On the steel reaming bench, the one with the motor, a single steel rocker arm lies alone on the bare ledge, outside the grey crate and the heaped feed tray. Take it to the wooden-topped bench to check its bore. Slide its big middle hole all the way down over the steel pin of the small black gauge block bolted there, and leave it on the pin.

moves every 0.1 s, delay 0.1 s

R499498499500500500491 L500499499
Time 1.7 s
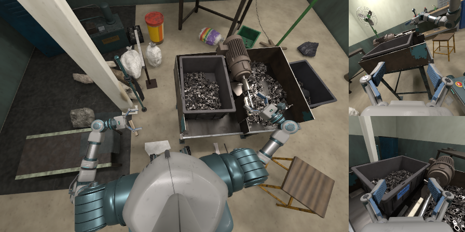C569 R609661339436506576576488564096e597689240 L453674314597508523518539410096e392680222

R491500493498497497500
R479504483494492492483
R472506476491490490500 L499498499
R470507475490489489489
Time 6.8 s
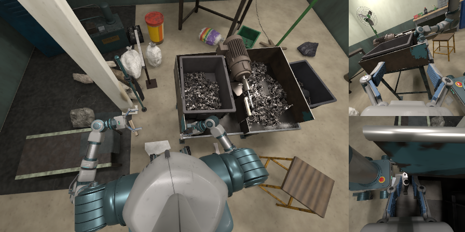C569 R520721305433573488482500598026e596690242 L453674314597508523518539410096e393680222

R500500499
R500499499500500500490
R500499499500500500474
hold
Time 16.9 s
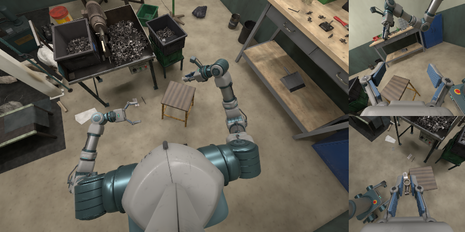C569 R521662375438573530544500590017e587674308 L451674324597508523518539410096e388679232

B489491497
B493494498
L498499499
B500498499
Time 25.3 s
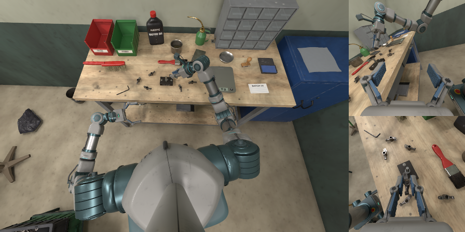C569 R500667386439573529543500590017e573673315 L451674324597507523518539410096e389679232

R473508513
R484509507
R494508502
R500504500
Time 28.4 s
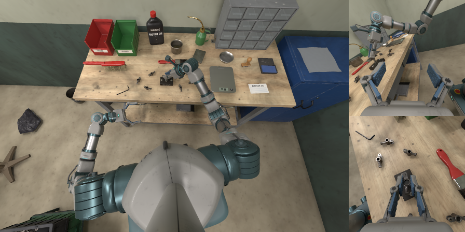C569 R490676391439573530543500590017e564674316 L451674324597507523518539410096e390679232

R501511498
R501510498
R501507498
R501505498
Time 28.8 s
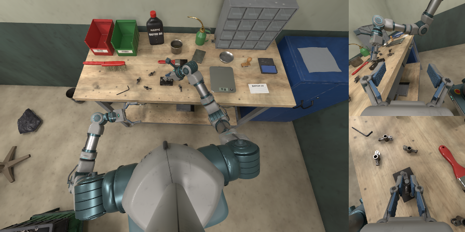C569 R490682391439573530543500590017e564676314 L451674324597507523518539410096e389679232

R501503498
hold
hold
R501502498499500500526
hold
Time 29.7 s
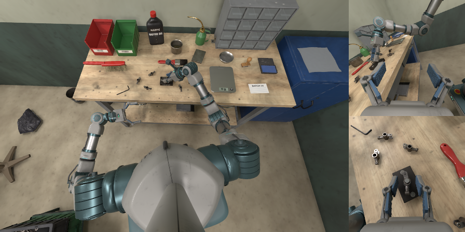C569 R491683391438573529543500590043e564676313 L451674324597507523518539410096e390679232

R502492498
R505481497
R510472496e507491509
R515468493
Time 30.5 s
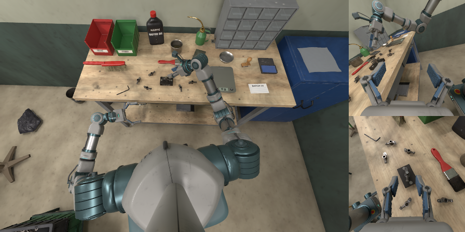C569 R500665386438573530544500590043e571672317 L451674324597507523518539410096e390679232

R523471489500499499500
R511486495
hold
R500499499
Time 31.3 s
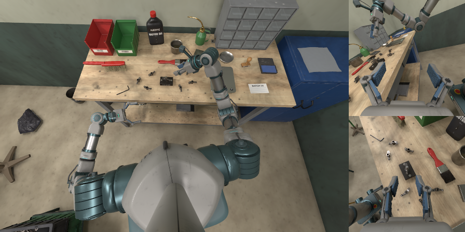C569 R508653382439573529543500590043e575668319 L451674324597507523518539410096e389679232

hold
hold
hold
hold
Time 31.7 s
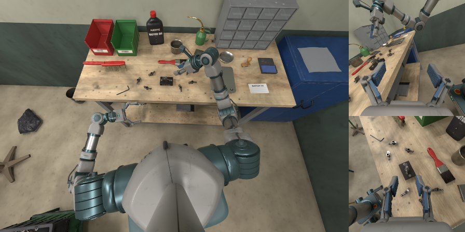C569 R509653382439573529543500590043e576668319 L451674324597507523518539410096e389679232

done
